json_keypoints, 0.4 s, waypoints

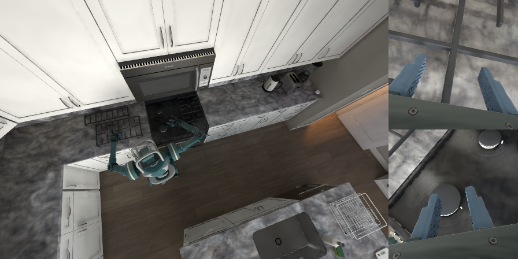R 439 -306 198, 62 44 -64, 58 -82 -1, 34. L 629 298 52, 70 -12 -71, -17 -99 0, 71. Base. Camera -323 -170 1722, 33 -22 -92, -44 -90 6
{"right": {"points": [364.4, -358.8, 274.8, 423.7, -283.5, 197.7, 454.8, -327.6, 197.4]}, "left": {"points": [545.1, 312.3, 136.4, 620.9, 253.0, 51.5, 636.5, 342.7, 51.5]}, "base": [0.0, 0.0, 0.000]}

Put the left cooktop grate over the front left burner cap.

{"right": {"points": [364.4, -358.9, 274.7, 423.7, -283.5, 197.7, 454.8, -327.6, 197.4]}, "left": {"points": [564.9, 309.8, 107.5, 644.0, 269.2, 22.5, 653.0, 322.0, 22.6]}, "base": [-0.1, 0.0, 0.000]}
